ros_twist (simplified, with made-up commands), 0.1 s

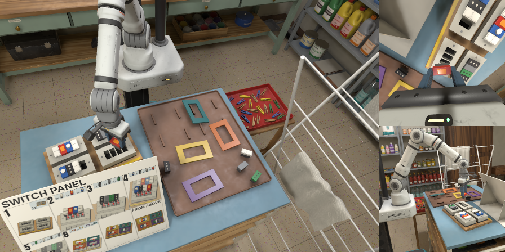R 538 -195 989, 0 1 -100, -74 -67 0, 44. Base. Camera 1052 -190 1779, -51 28 -81, 35 93 10

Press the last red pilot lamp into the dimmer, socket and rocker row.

twist: {linear: {x: 0.010, y: -0.173, z: -0.001}, angular: {x: -0.06, y: -0.02, z: -0.67}}
gripper: {position: 0.035}
cmd_vel: {linear: {x: 0.000, y: 0.000}, angular: {z: 0.00}}
